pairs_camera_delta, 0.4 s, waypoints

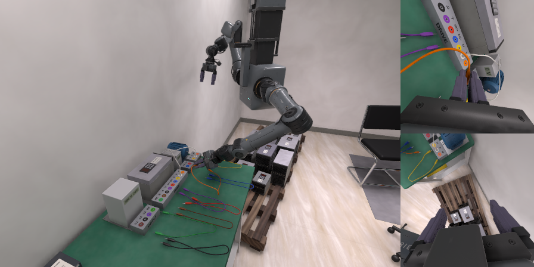R 50 -375 1500, -14 92 37, -74 -34 58, 94. L -16 179 1172, -73 38 56, -25 -92 30, 10. Base. Camera 817, -2 -89 -45

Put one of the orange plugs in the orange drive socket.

R: position x=+0 y=+0 z=+0 | L: position x=-54 y=-14 z=+19 rotation rx=-23.5 ry=+2.1 rz=+31.9 grip=-10 | base forward=+0 left=+0 turn_left=+0.0
